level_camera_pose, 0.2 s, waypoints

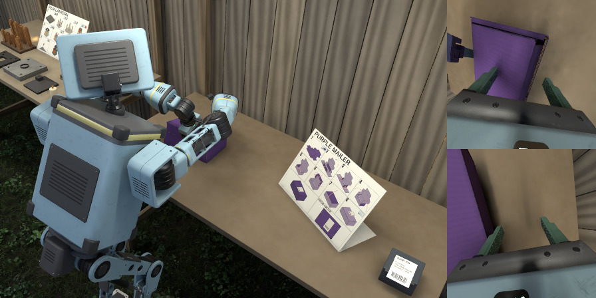R 24 1245 1777, -11 88 46, 54 -33 77, 78. L -87 1215 1602, 20 94 29, -52 35 -78, 94. Base. Camera 1324, 2 62 78, 100 -4 0
R506811694489588546554467577078 L478804650520594529448535422094 B500500500

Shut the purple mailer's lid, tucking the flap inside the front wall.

R506811694489588545553467578078 L477811649516595525446530421093
